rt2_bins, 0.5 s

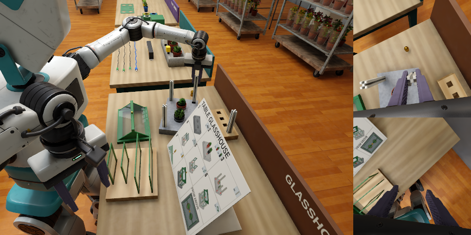R 301 -209 302, 0 0 -100, -57 -82 0, 72. L 515 548 175, 0 30 -95, 100 0 0, 20. Base. Camera 522 -442 768, -8 75 -66, 99 13 3

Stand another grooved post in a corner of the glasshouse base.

0 128 128 128 128 128 128 111 128 127 121 128 128 128 252 128 128 128
